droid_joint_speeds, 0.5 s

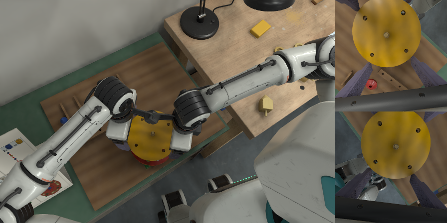R joints 115 -6 -97 94 114 -79 34, 318 113 169, 1 3 -100, 89 -46 0, 101. L joints 109 59 -96 118 105 -93 -58, 385 242 169, -1 -3 -100, -89 45 0, 101. Torso joints 339. Base. Camera 177 234 871, 31 -17 -94, -31 -95 7

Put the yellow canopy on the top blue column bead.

[-0.03, -0.01, -0.02, 0.01, -0.03, 0.03, 0.01, 0.22, -0.03, 0.00, -0.01, 0.01, -0.03, 0.03, 0.00, 0.22, 0.000, 0.000, 0.000, 0.000]
